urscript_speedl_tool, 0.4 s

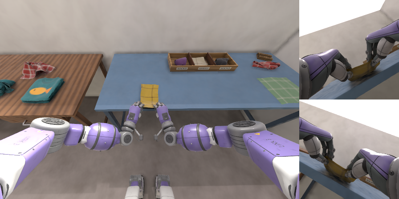R 38 555 345, -30 55 78, -8 -83 55, 0, tips 14 40 126, 20 52 126, 3 50 126, -13 47 121. L -49 554 345, 31 54 78, -8 83 -55, 0, tips 16 -42 123, 21 -55 125, 4 -55 124, -12 -51 122. Base. Head 0 54. Camera 600, 0 81 59, 100 0 0

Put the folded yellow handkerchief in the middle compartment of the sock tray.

speedl(in_tool([0.006, 0.126, -0.049, 0.31, 0.02, 0.07]), a=5) # right
rq_move(255) # right
set_thumb([0.000, 0.000, 0.000]) # right
set_index([0.000, 0.000, 0.000]) # right
set_middle([0.000, 0.000, 0.000]) # right
set_ring([0.000, 0.000, 0.000]) # right
speedl(in_tool([0.006, -0.125, -0.049, -0.34, 0.01, -0.06]), a=5) # left
rq_move(255) # left
set_thumb([0.000, 0.000, 0.000]) # left
set_index([0.000, 0.000, 0.000]) # left
set_middle([0.000, 0.000, 0.000]) # left
set_ring([0.000, 0.000, 0.000]) # left
set_base([0.000, 0.000, 0.000])
set_head([0.00, 0.00])
